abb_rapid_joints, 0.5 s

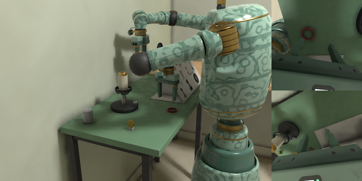R joints 106 34 -90 101 -120 113 50, 487 -139 220, 0 1 -100, -34 -94 -1, 53. L joints 85 23 -99 128 104 -105 25, 310 50 68, 1 -1 -100, 90 -43 1, 75. Torso joints 297. Base. Camera 124 1265 528, 26 -91 -33, -96 -26 -3
T_ROB_R: MoveAbsJ [106.2,34.4,-90.1,101.2,-120.3,113.0,50.0], vmax, fine, tool0;
T_ROB_R: g_MoveTo 52.9;
T_ROB_L: MoveAbsJ [84.9,22.6,-98.6,128.0,103.7,-105.1,24.5], vmax, fine, tool0;
T_ROB_L: g_MoveTo 75.0;
Set_torso [297.4];
Set_base [0.0,0.0,0.0];

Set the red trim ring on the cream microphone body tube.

T_ROB_R: MoveAbsJ [106.3,34.4,-90.0,101.3,-120.2,113.2,50.0], vmax, fine, tool0;
T_ROB_L: MoveAbsJ [82.1,24.9,-101.1,133.6,99.7,-106.0,28.7], vmax, fine, tool0;
Set_torso [296.4];
Set_base [-0.1,-0.1,0.0];
